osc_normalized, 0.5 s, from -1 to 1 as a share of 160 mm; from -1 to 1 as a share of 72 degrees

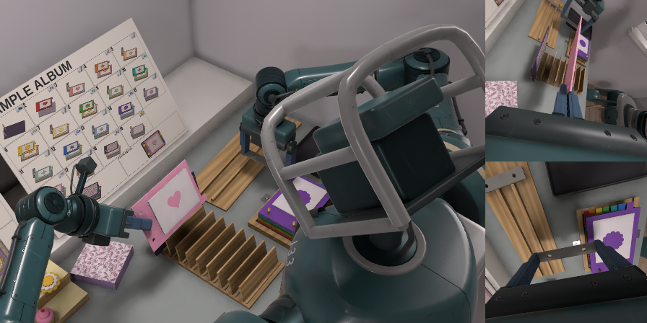R 458 -293 93, 2 0 -100, -99 -14 -2, 104. L 449 65 195, -19 -73 -66, -92 -11 39, 2. Base. Camera -147 456 1037, 48 -53 -70, -74 -67 0

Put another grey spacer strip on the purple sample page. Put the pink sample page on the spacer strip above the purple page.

[-0.538, 0.384, 0.000, 0.000, 0.004, -0.014, -0.75, 0.277, -0.039, -0.055, -0.016, 0.123, 0.033, 1.00, 0.000, 0.000, 0.000]
